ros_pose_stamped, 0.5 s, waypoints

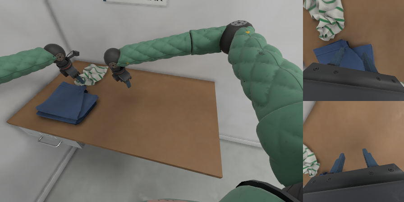R 782 32 971, 27 -13 -95, -79 -60 -14, 55. L 865 306 973, 27 -13 -95, -79 -59 -14, 55. Base. Head -10 48. Camera 143 -10 1511, 65 -12 -75, -17 -98 0
right_pose: {position: {x: 0.7817, y: 0.0322, z: 0.9714}, orientation: {x: -0.881, y: 0.449, z: -0.152, w: 0.002}}
right_gripper: {position: 0.0550}
left_pose: {position: {x: 0.8651, y: 0.3060, z: 0.9727}, orientation: {x: -0.880, y: 0.451, z: -0.150, w: 0.002}}
left_gripper: {position: 0.0553}
base: {forward: 0.0000, left: 0.0000, turn_left: 0.000}
head: {pan: -0.175, tilt: 0.836}

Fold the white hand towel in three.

right_pose: {position: {x: 0.9340, y: -0.0354, z: 0.9549}, orientation: {x: -0.951, y: 0.259, z: -0.168, w: -0.030}}
right_gripper: {position: 0.0520}
left_pose: {position: {x: 1.0044, y: 0.1605, z: 0.9550}, orientation: {x: -0.951, y: 0.258, z: -0.169, w: -0.028}}
left_gripper: {position: 0.0523}
base: {forward: 0.0000, left: -0.0001, turn_left: 0.000}
